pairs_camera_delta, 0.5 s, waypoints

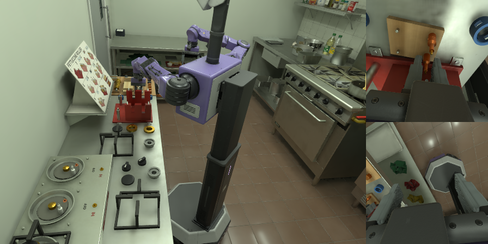R 50 -405 1573, -9 83 55, 99 13 -2, 94. L -302 -175 1528, -7 94 33, 99 3 13, 19. Base. Camera 771, 9 -83 -55

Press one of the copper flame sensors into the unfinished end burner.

R: position x=+0 y=+0 z=+0 | L: position x=-1 y=+2 z=+1 rotation rx=+0.0 ry=+0.0 rz=+0.0 grip=-19 | base forward=+0 left=+0 turn_left=+0.0
